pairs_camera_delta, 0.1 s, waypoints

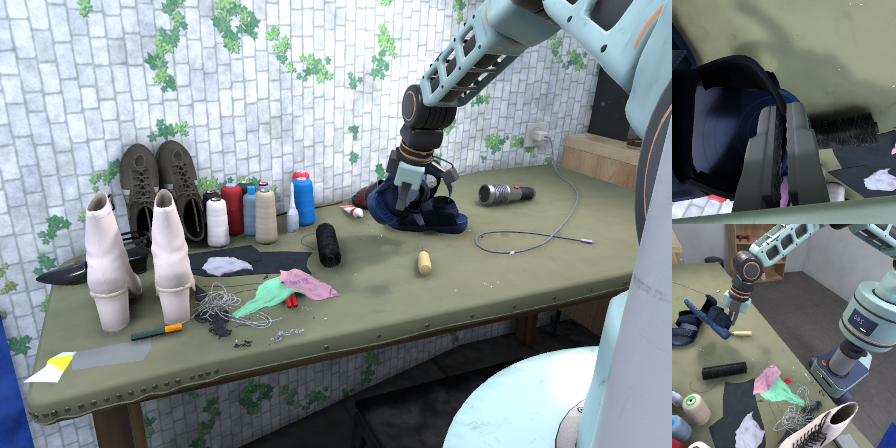R 127 -26 1036, -15 78 61, -23 57 -79, 5. Camera 450, 1 -93 -36

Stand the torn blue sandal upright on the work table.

position x=+21 y=-3 z=-9 rotation rx=-2.2 ry=-4.2 rz=-11.4 grip=-4
